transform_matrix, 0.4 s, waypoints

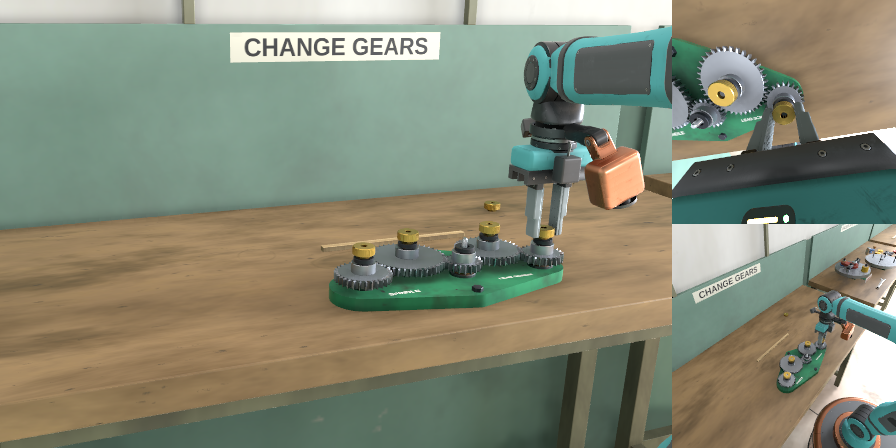R 401 -139 77, 0 0 -100, -14 -99 0, 29. Base. Camera -344 660 408, 82 -49 -30, -51 -86 2
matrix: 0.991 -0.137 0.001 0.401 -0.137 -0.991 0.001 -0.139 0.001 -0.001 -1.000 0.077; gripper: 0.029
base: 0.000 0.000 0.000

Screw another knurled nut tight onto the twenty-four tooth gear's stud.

matrix: 0.955 0.297 -0.001 0.401 0.297 -0.955 0.001 -0.139 -0.001 -0.001 -1.000 0.078; gripper: 0.040
